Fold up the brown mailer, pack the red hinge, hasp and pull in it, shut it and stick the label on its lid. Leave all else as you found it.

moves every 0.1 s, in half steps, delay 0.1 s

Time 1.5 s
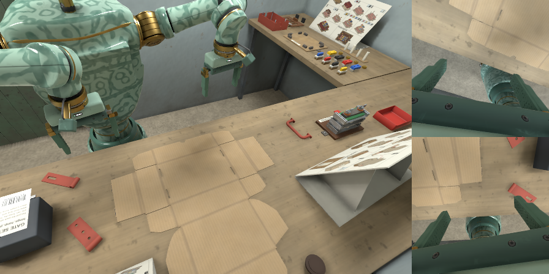C548 R431609337501600500415500447110e360551322 L518605395501600501415501447110e524558466

hold
R498494501 L498494501
R499480503e498480507 L499480503e499488503
R499462503e496462514 L499462503e497474503
R499446503497500499500e495452516 L497448503497500499500e494462502
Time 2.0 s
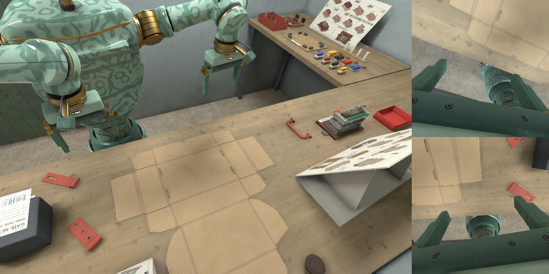C548 R431606338501600500415501447110e360550323 L518602395501600500415501447110e524557466

R499446503e497454516 L499446503e494458502
R500452500e497452516 L500450500e494456500
R500458500e499454515 L500458500e493456498
R500460500e498458513 L500460500e493460498
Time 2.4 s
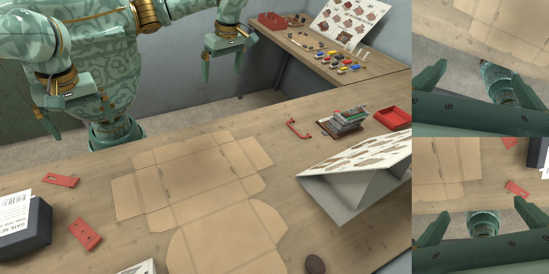C548 R430595338501600499415500447110e359540326 L518591396501600500415501447110e523549467

R500462500e499462511 L500462500e495464497
R499464498e499462511 L499464498500500500500e495464497
R501472497502500499500e501464510 L501472497e497466497
Le499482496
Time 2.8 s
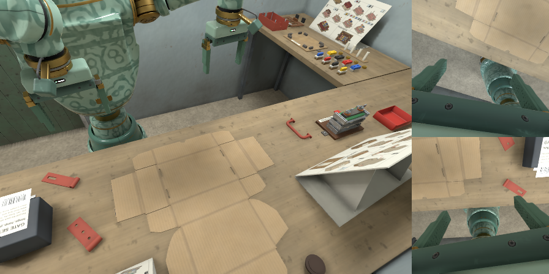C548 R430587338501600499415500447110e359531329 L518583395501600500415501447110e522541467

L502496499501500502500
L500502500
L500498500500500500500
hold
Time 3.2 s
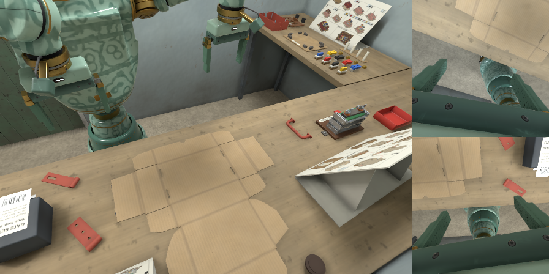C548 R431587337501600500415501447110e359529330 L518583395500600500415500447110e522539466

R499498503500500500460 L497500499499500498485
R500498500501500502460 L492528469
R500500500501500502460 L483562434497500499463
R499500498500500500460 L476582411495500497500
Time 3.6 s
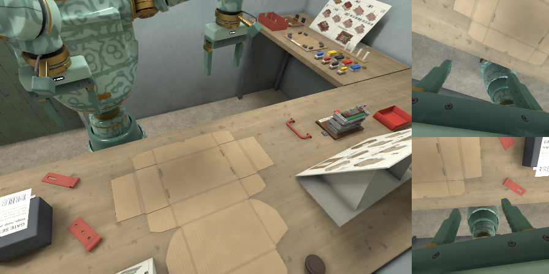C548 R431587338500600500415500447070e359529330 L517586391501600500415501447080e522539464

R500500500500500500460 L474584405495500497460
R498498501500500500466 L471584404493500498463
L471584404493500498471
R500500500 L474584405493500498500
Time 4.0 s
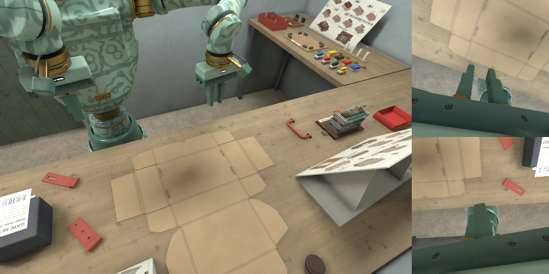C548 R431587338500600500415500447000e359529330 L512604372502600498415501447007e521545447

L474584405492500496500
L474584405492500496500
L474586405492500496500
L476590411493500498500
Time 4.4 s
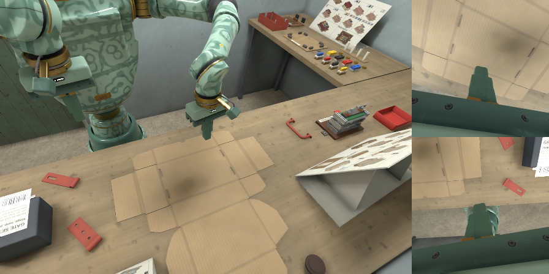C548 R431587338500600500415500447000e359529330 L507622352504600495415501447000e516554428

L479594421493500498500
L486568450
L493530479495500497500
hold
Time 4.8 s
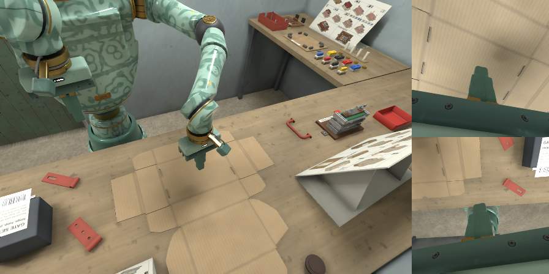C548 R431587337500600500415500447000e359529330 L503638339505600492415500447000e506566414

hold
hold
B501504499
B502513496
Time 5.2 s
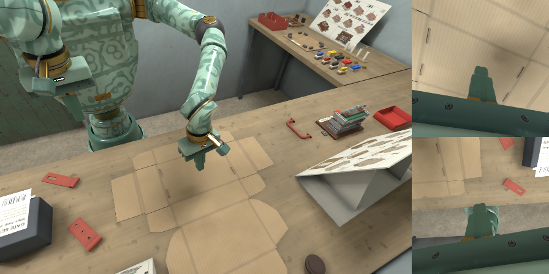C548 R431587337500600500415501447000e359529330 L503638339506599491415500447000e506566414

B504525493
B506536490
B508546487
B510554484
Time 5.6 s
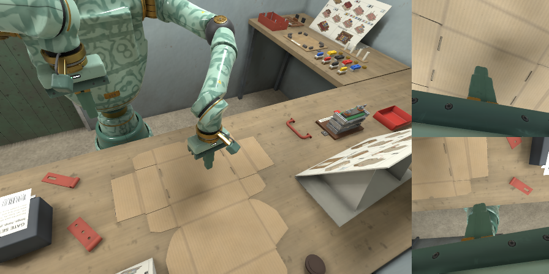C548 R439587341501600500414501449000e366529334 L512638341506599491414500449000e514566415

B511560482
B512564481
B512566481
B512566481
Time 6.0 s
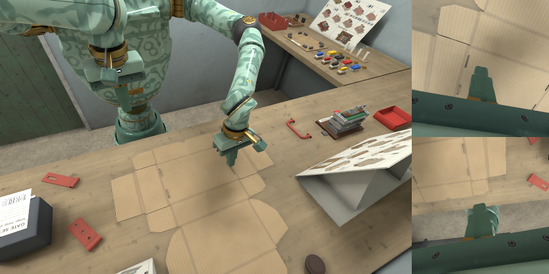C548 R457587348500600500411501454000e383529344 L530638344505599490412500453000e536566418

B512563482
B511558483
B509551485
B507543488
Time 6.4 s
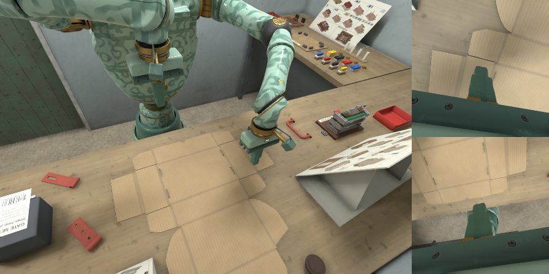C548 R477587353500600500409500458000e403529354 L549638346505599490409500458000e559566419

B506533491
B504522494
B502510497
hold
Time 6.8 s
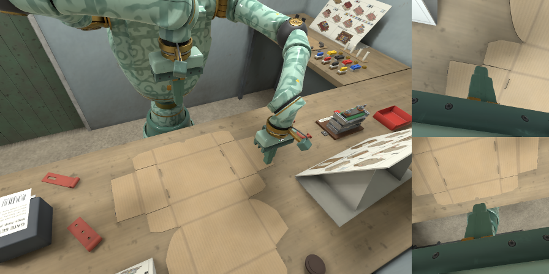C548 R486587356500600500408500460000e413529359 L558638346504599490408500460000e571566420

hold
hold
hold
hold
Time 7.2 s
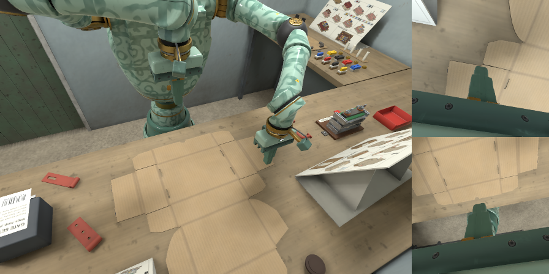C548 R486587356500600500408500461000e414529359 L558638346505599490408500460000e572566420

hold
hold
R503500501
R506502504503502497500
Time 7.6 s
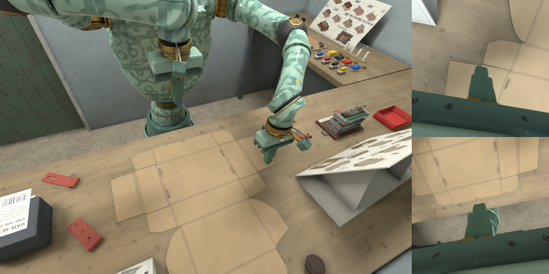C548 R486587356500600500408501460000e414529359 L558638346505599490408500460000e572566420

R511502509506506492500
R519504513507508489500e499504498
R526504517510512486500e500500500
R535504523515516482500e497508497
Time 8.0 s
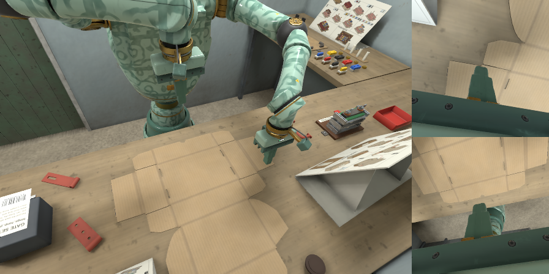C548 R489588358506600504407507465000e414530358 L557638346505599490408500460000e572566420

R540502527520520479500e492514494
R548500531526524475500e493520492
R555496533529530472500e495522491
R560488537534536470500e491520492
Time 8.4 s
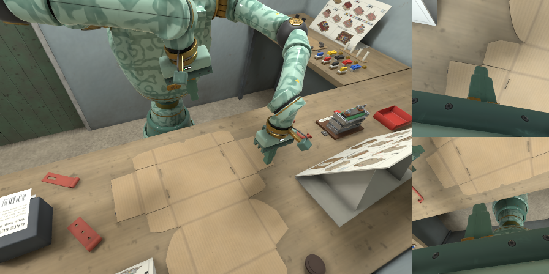C548 R498588363523596517405526482000e414532357 L558638346505599490408500460000e572566420

R567480537542542468500e491522492
R570468534550546467500e491528490
R572458529557550467500e486534490
R574446520563556467500e486532490
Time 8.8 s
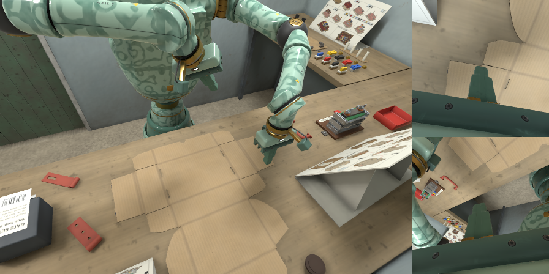C548 R512583371550580534413545522000e413536356 L558638346505599490408500460000e572566420

R574438508572560469500e489532491
R570428488580564468500e487532492
R563422467589568469500e487536492
R552422447596568471500e487540492
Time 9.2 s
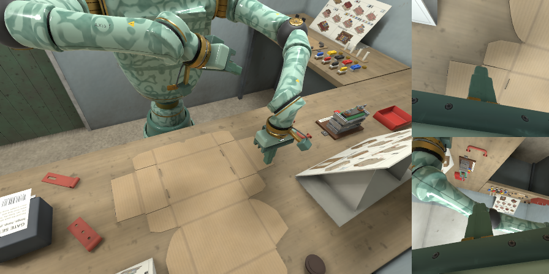C548 R526570371580546538444534576000e411542354 L558638346505599490408500460000e572566420

R541428424602570471500
R527440401607570472500
R510454381611570473500
R491476366613570472500
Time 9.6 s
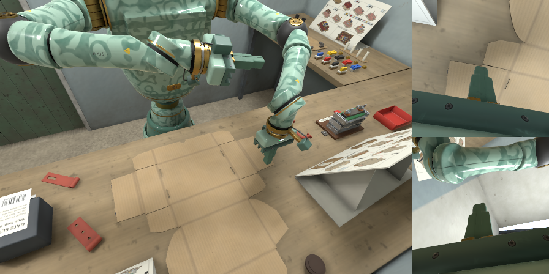C548 R534556354599508513490473596000e408550353 L558638346505599490408500460000e572566420

R472500355615572472500
R455528353612574470500e485540499
R435554357610576469500e485536500
R418576369604576471500e484536501
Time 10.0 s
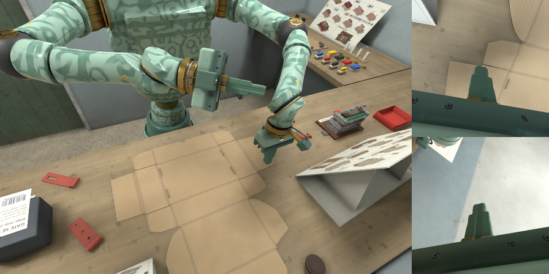C548 R528558325593498463515411543000e406558352 L558638346505599490408500460000e572566420

R405594381600578470500e488536502
R392602394595582469500e492536502
R383598403591586469500e492528502
R379590419585584471500e501524502
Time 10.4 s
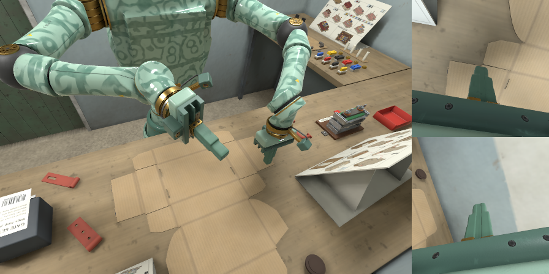C548 R508577301563522425496405469000e403565352 L558638346505599490408500460000e572566420

R386578440580580474500e504520501
R395570462574576476500e509518501
R407566484571570479500e511516501
R419560503566564483500e511512501
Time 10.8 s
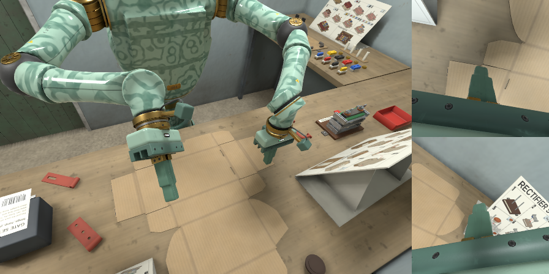C548 R485593290527558423453438438000e402570353 L558638346505599490408500460000e572566420

R428556517563556486500e511512501
R439548526558550490500e509512501
R448540534554542491500e507512502
R457532537548536493500e506512500
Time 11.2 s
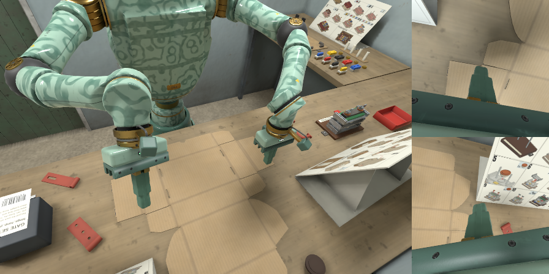C548 R471604293508585447424471441000e404573353 L558638346505599490408500460000e572566420

R464524537544530494500e506510500
R471520533539526496500e506508500
R476514531533520498500e507506502
R481510527528516497500e504506501
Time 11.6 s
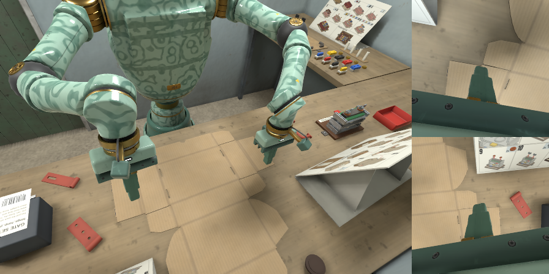C548 R464609300504596473413491452000e404575353 L558638346505599490408500460000e572566420

R484506522522512497500e506504498
R488506516518510498500e503504501
R492502513513506500500e503502501
R494502508508504499500
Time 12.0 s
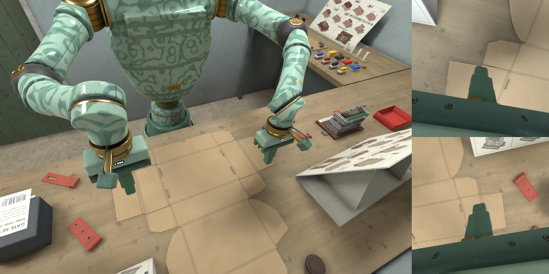C548 R462610304504599488409499459000e405576354 L558638346505599490408500460000e572566420

hold
hold
hold
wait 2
R501500502
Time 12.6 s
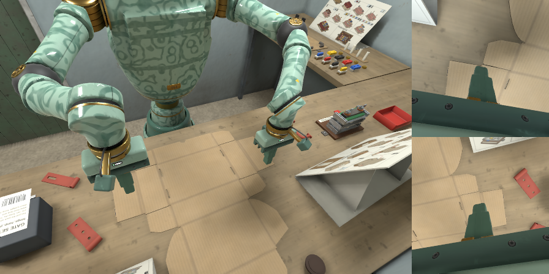C548 R461611305505599490408500460000e405576354 L558638346505599490408500460000e572566420

R501498502
R501498502
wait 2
R501554502 L499500503
R501606502 L496500508
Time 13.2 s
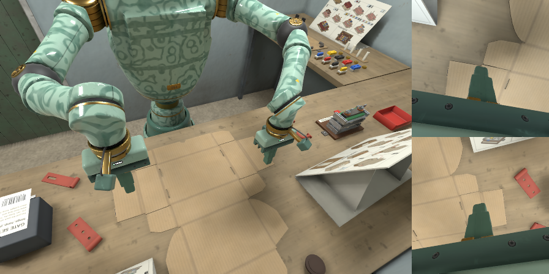C548 R461611305505599490408500460000e405576354 L558638346505599490408500460000e572566420

R500636500
R500624500
R499580503
R499530503
